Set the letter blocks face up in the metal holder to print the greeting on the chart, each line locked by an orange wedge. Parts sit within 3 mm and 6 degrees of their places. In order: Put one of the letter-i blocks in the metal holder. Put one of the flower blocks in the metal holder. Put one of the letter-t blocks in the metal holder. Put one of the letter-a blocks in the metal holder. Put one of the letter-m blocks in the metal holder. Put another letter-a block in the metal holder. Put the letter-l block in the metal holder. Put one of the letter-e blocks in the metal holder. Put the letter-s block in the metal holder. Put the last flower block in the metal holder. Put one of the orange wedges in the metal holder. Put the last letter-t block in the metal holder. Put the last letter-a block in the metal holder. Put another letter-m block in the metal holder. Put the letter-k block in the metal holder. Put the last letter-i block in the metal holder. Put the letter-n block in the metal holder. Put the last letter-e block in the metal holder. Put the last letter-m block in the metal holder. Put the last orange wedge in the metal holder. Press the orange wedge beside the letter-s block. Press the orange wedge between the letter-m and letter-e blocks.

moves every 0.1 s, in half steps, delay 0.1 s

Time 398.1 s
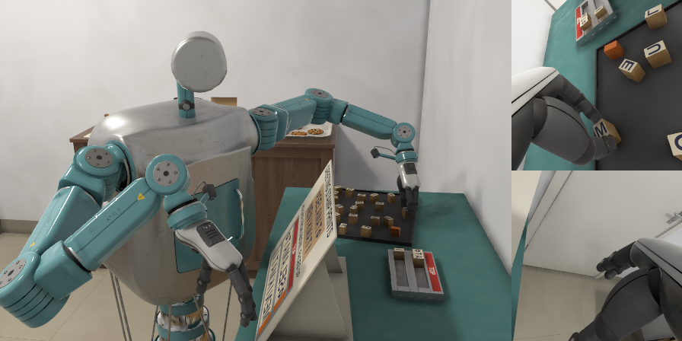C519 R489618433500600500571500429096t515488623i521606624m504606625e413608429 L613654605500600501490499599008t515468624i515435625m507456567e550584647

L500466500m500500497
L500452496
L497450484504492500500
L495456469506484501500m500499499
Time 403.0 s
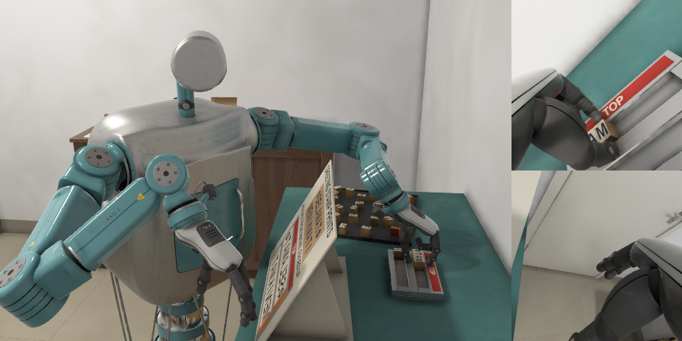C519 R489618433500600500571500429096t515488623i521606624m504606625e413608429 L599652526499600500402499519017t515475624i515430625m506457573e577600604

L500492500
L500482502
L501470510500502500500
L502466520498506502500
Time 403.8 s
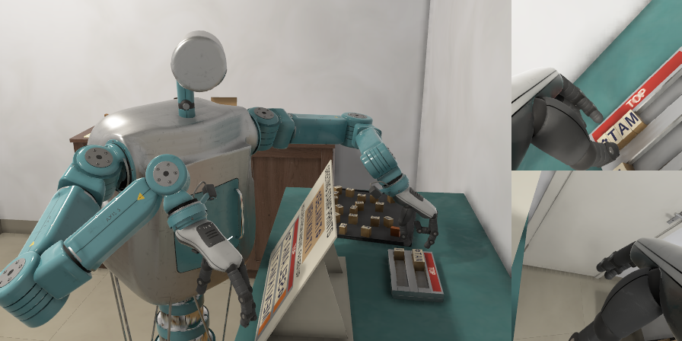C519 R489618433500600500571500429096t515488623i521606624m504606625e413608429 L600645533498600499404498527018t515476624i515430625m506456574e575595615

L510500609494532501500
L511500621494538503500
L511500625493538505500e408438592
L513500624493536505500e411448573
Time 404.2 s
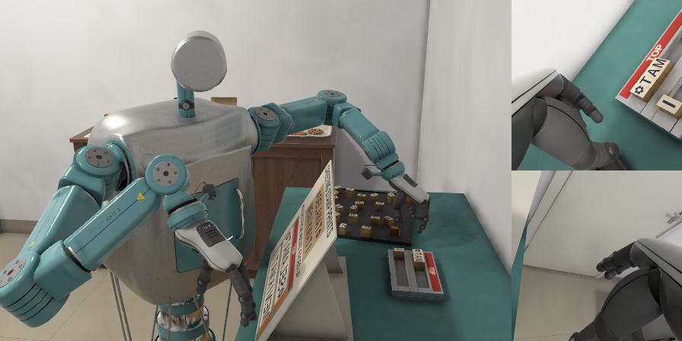C519 R489618433500600500571500429096t515488623i521606624m504606625e413608429 L602645559495600496415498552018t515476624i515430625m506456574e560583639

L514500616493536505500e427460550
L514500610496534504500e443478535
L514498610496534504500e451506530
L514500620495536506500e462532525
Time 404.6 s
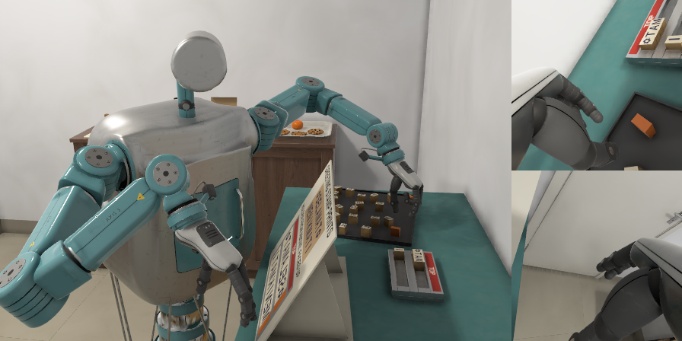C519 R489618433500600500571500429096t515488623i521606624m504606625e413608429 L605645584491599493430499572018t515476624i515430625m506456574e544575650

L513500626495540506500
L511498627495544506500
L511500625497542506500
L514500620497540506500
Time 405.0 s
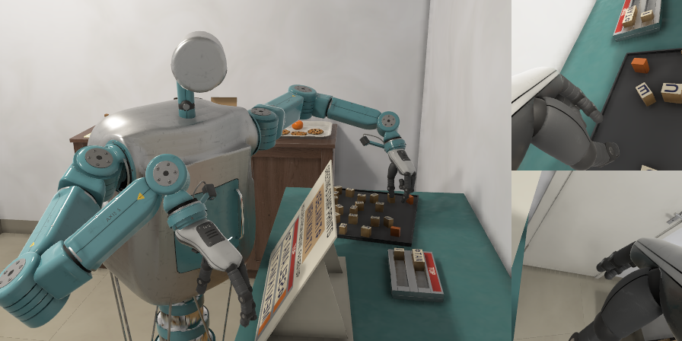C519 R489618433500600500571500429096t515488623i521606624m504606625e413609429 L607645611485599493454500589018t515476624i515430625m506456574e539581654

L513500608499536506500
L508502587499530506500
L505506563501522506500
L504514541504516504500
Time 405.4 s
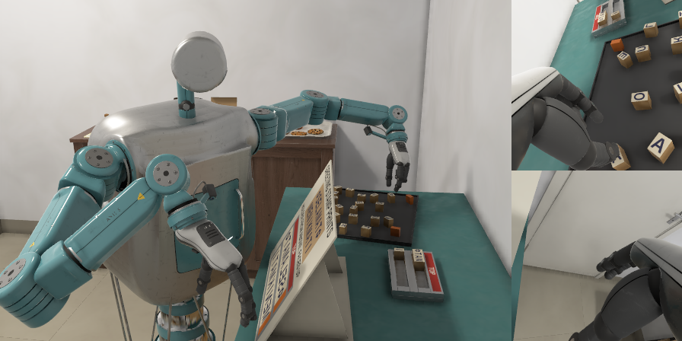C519 R489618433500600500571500429096t515488623i521606624m504606625e413609429 L609645632481598494475501597018t515476624i515430625m506456574e547585649

L504516524504510502500
hold
hold
hold
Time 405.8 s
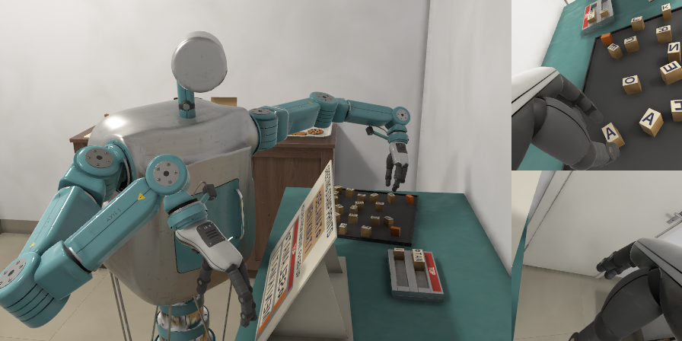C519 R489618433500600500571500429096t515488623i521606624m504606625e414609429 L610647637479598496481500598018t515476624i515430625m506456574e553586645

hold
L501510492
L499518488498502500500
L499522488
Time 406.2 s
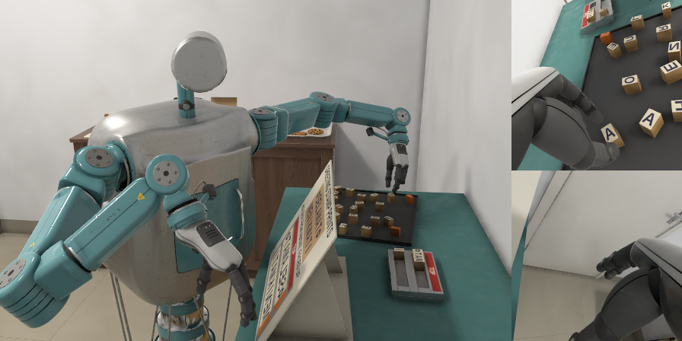C519 R489618433500600500571500429096t515488623i521606624m504606625e414608429 L610648636479598497481499598018t515476624i515430625m506456574e553586645

L501522490
L501520494
L500518498t500497500i500503500
L500512500t500495500i500505500
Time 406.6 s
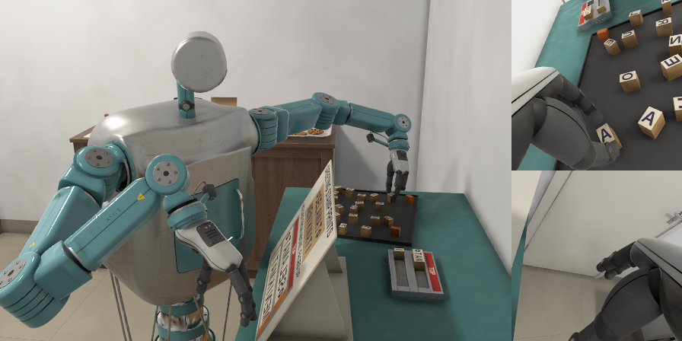C519 R489618433500600500571500429096t515488623i521606624m504606625e414609429 L610653634479598496482500598018t515476624i515430625m506456574e554587644

hold
Lt500496500i500505500
Lt500496500i500505500
Lt501500500i500501500
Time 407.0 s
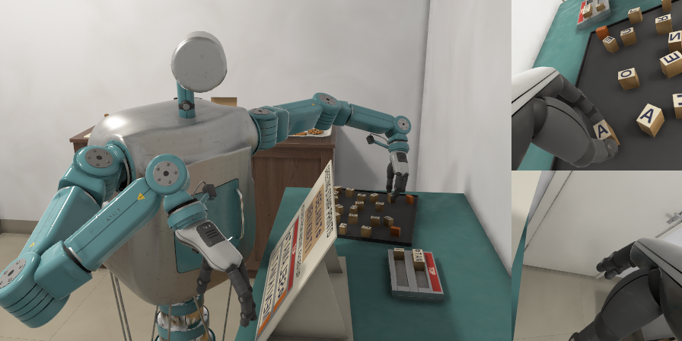C519 R489618433500600500571500429096t515488623i521606624m504606625e414609429 L610654634479598496482500598011t515471624i515434626m506456574e554587644

Lt501494498i501506498m500500499
Lt501488496i502512496m500500497
Lt501484495i502515495
Lm500500497
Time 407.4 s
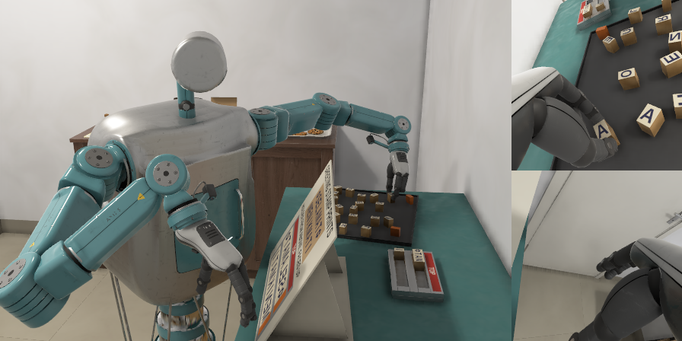C519 R489618433500600500571500429096t515488623i521606624m504606625e414609429 L610654634479598496482500598009t515470624i516436625m506456572e554587644

Lm500500497
Lm500500497
Lm500500497
hold
L500492500m500500497
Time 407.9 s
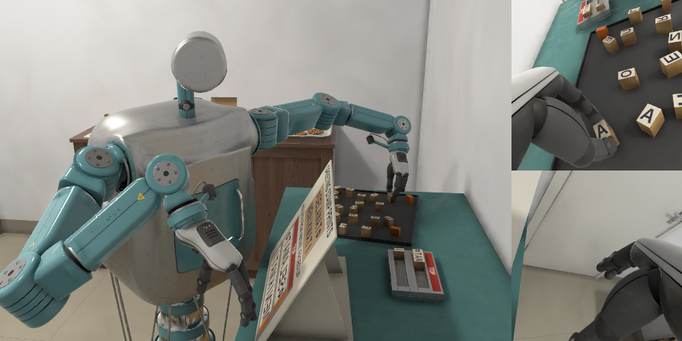C519 R489618433500600500571500429096t515488623i521606624m504606625e414609429 L610654634479598496482500598009t515470624i515436625m506456568e554587644

L500482500
L500464500
L500452498m500500497
L498454482500494500500
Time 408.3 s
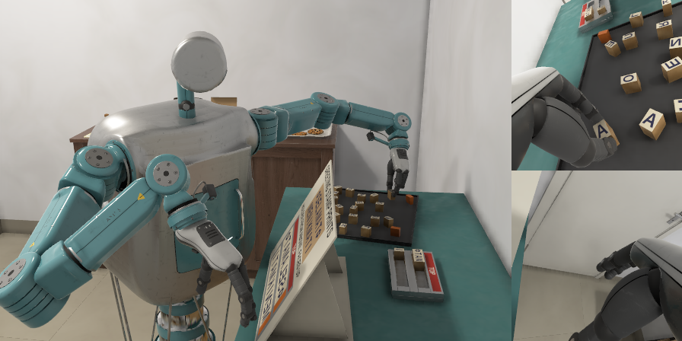C519 R489618433500600500571500429096t515488623i521606624m504606625e414609429 L610650634479598496482500598009t515470624i515436625m506456565e553586645

L495464463500488500500
L495476447500484500500
L494490435500480500500
L491498417500474500500
